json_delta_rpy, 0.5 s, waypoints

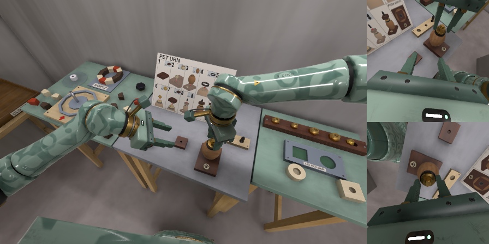R 424 -50 116, 0 0 -100, 92 39 0, 39. L 409 96 138, 26 -72 -64, -94 -34 0, 53. Base. Head 8 52. Camera 141 11 572, 60 9 -79, 14 -99 0

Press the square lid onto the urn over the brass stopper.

{"right": {"position": {"x": 0.3, "y": -0.1, "z": -0.2}, "rotation": {"roll": 0.2, "pitch": 0.4, "yaw": 34.8}}, "left": {"position": {"x": -0.1, "y": -0.2, "z": 0.0}}, "base": {"forward": 0.0, "left": -0.1, "turn_left": 0.0}}
